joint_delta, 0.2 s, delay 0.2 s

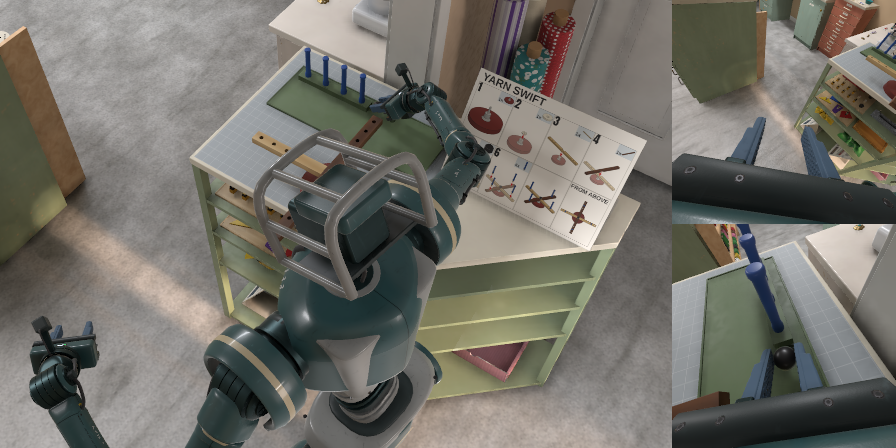R joints 17 62 -12 45 -71 40 -60, 499 -679 45, 77 1 -64, 1 -100 0, 27. L joints -6 51 22 120 -97 68 -26, 449 325 224, 64 -52 -56, -64 -77 -1, 46. Torso joints 473. Base. Camera -410 543 1598, 38 -44 -81, -75 -66 1

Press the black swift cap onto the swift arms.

R272657568747559417667474 B500500500
